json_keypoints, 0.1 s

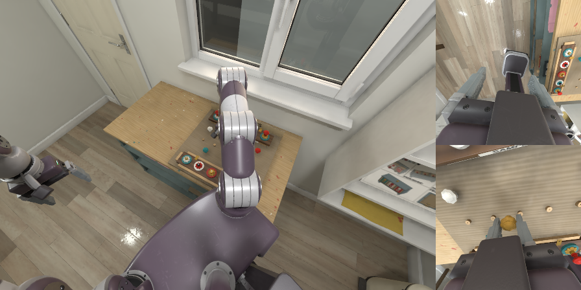R 374 -448 104, 1 0 -100, -95 -31 -1, 34. L 414 177 413, 0 0 -100, 0 -100 0, 94. Base. Head -43 57. Camera -7 -48 901, 40 -37 -84, -68 -73 0
{"right": {"points": [372.4, -448.1, 223.9, 399.6, -440.2, 104.2, 348.3, -456.8, 103.6]}, "left": {"points": [414.7, 176.7, 532.6, 414.4, 119.8, 412.5, 414.4, 233.8, 412.6]}, "base": [0.0, 0.0, 0.000], "head": [-0.745, 1.001]}

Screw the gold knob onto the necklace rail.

{"right": {"points": [328.8, -418.0, 225.4, 351.2, -410.4, 105.5, 307.4, -424.6, 105.3]}, "left": {"points": [414.9, 176.6, 532.5, 414.7, 119.6, 412.5, 414.7, 233.6, 412.5]}}
